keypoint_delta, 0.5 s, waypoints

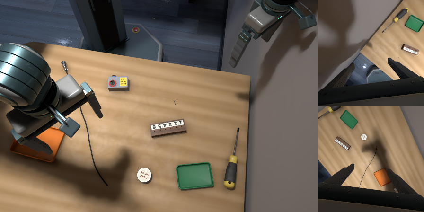R -198 572 178, 0 100 0, -77 0 -63, 128. L 265 607 432, 0 100 0, -77 0 -63, 128. Camera 1625, 1 92 39, 100 -1 0

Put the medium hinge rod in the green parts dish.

R511506508486496488541504504 L500500500
